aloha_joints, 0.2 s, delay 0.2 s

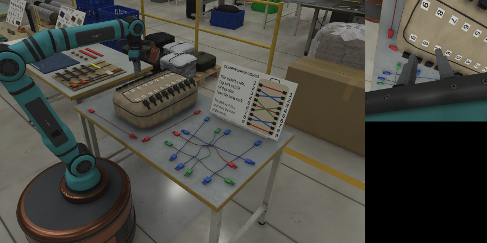R joints -13 -20 111 0 89 43, 437 88 291, 0 -1 -100, 50 87 0, 35. Camera 107 -1217 884, 34 76 -56, 91 -41 0
[-0.234, -0.354, 1.931, -0.008, 1.562, 0.754, 0.31]

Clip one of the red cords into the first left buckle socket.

[-0.554, -0.477, 2.101, -0.001, 1.523, 1.433, 0.31]
